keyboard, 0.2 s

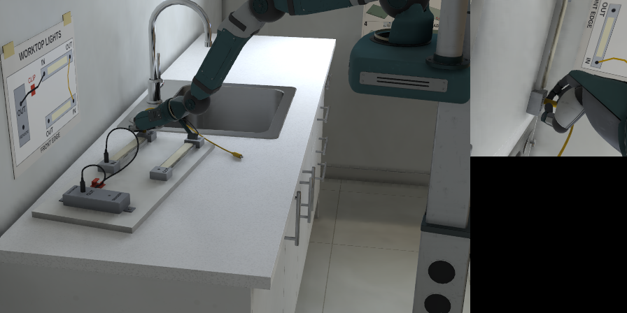R -266 776 2099, -29 57 77, -94 -4 -33, 0, tips 14 36 105, 19 57 107, 6 45 63. Base. Camera 818, 0 38 93, 100 0 0

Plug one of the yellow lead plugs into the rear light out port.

> a1 r9 x1
